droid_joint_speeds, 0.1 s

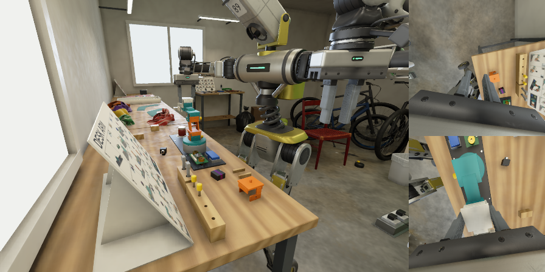R joints 89 75 -73 136 -79 101 -16, 296 -267 227, 1 0 -100, 98 -22 1, 53. L joints 95 86 -74 116 -80 109 84, 329 391 267, -1 0 -100, 79 -61 0, 26. Torso joints 437. Base. Camera 750 544 352, -54 -78 -32, -82 57 -1

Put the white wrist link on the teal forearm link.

[-0.06, 0.01, -0.04, 0.01, -0.08, -0.06, -0.02, 0.61, 0.00, 0.00, 0.00, 0.00, 0.00, 0.00, 0.00, 0.76, 0.000, 0.000, 0.000, 0.00]
